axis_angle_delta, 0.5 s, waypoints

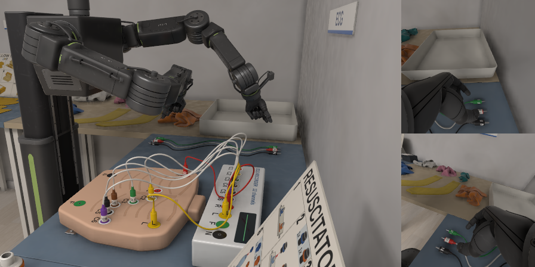R 275 158 123, -45 -1 -89, 8 100 -5, 19, tips 12 17 104, 13 62 105, 6 37 62, -8 34 55, -18 32 50. L 650 179 120, 58 -6 -81, 31 -91 28, 20, tips 13 -17 104, 13 -62 105, 5 -36 62, -8 -34 55, -18 -33 50. Base. Camera 662 -994 431, -21 93 -30, 98 22 0

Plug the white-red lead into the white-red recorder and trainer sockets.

right position: -2.2 2.2 -8.2; rotation: 0.23 0.95 0.19 14.6; gripper: 1.9; thumb: 0.0 0.0 0.0; index: 0.0 0.1 0.0; middle: 0.0 0.0 0.0; ring: 0.0 0.0 -0.1; little: 0.0 0.0 0.0
left position: 0.4 0.1 -8.0; rotation: 0.70 -0.23 -0.67 25.2; gripper: 1.9; thumb: 0.0 0.0 0.0; index: 0.0 0.0 0.0; middle: 0.0 0.0 0.0; little: 0.0 0.0 0.0
base: 0.0 0.0 0.0
